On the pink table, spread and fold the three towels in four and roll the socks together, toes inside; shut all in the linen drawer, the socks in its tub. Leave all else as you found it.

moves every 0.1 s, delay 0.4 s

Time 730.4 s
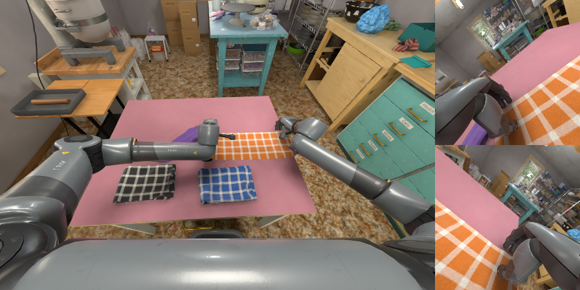C554 R575635371499598518496482598036t516521623i526573625m506573625r485573621e614582257 L492635368499598518504518402035t517479624i526427625m506427625r485427621e411575301 E500554

R500501507 L499501507
R500501506t501503499 L500500507
R500501506 L500500506
R499500506 L500501506t500498500
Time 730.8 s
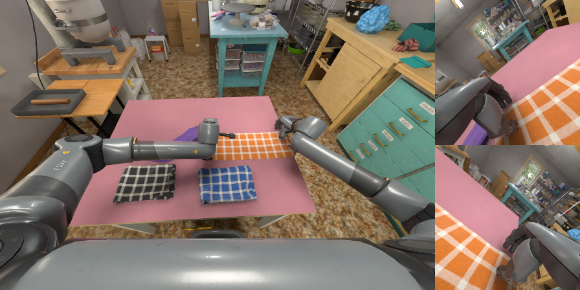C554 R575635373499598518496482598038t517519624i526573625m506573625r485573621e613582259 L492635370499598518504518402037t517480624i526427625m506427625r485427621e412575301 E500554

R499500506t500502500 L500500506
R500500505t499501500 L499500505
Rt499500500
Rt499499500
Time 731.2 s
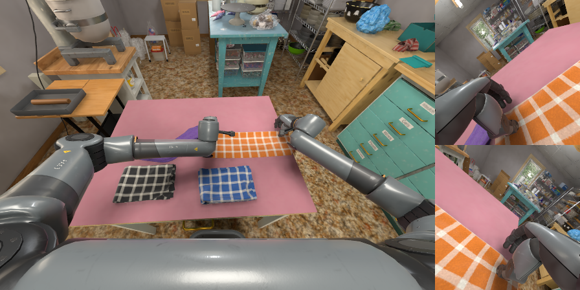C554 R575635375499598517496483598036t518521624i526573625m506573625r485573621e612583261 L492635372499598518504518402037t517480624i526427625m506427625r485427621e412575302 E500554

hold
hold
Lt499500500
R500497500 L500498500
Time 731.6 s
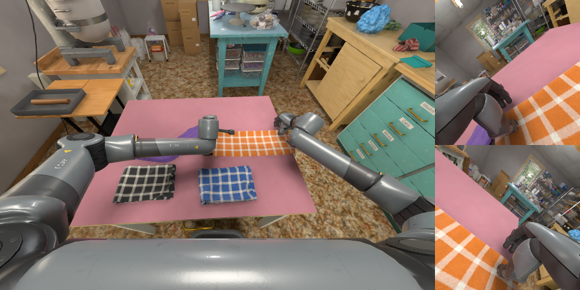C554 R575635377499598518496482598035t517522623i526573625m506573625r485573621e612583261 L492635374499598518504518402035t517479624i526427625m506427625r485427621e413575302 E500554

R499491500499500500500 L499492500499501499500
R497485501498500500500 L497485500498503497500t500501500
R494480501497500500500 L493477500497503494500
R488479500496500500500i500499500r500499500 L488473498498501491500i500499500m500499500r500499500
R478482499496500500500 L480474495500498489500t500501500
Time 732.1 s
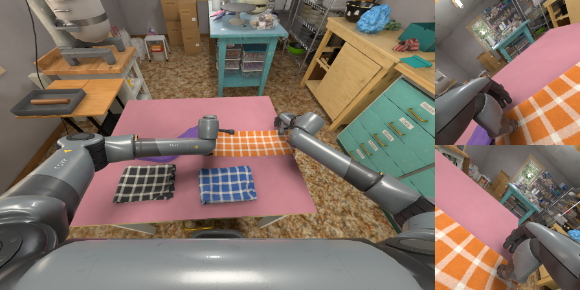C554 R575633377499599517496483598035t517521624i526573625m506573625r485573621e612582262 L492633374500599517504517402035t516479624i526427625m506427625r485427621e412574302 E500554

R472487499497500499500t500501500m500499500 L474477492502495488500t500501500i500499500m500499500r500499500e467491480
R468491499498500499500 L472481490504494488500r500499500e468493476
R466494499498500500500 L473485489504494488500t500501500i500499500m500499500r500499500e470495473
R464496498498500500500 L473487488504494488500t500501500e472495471
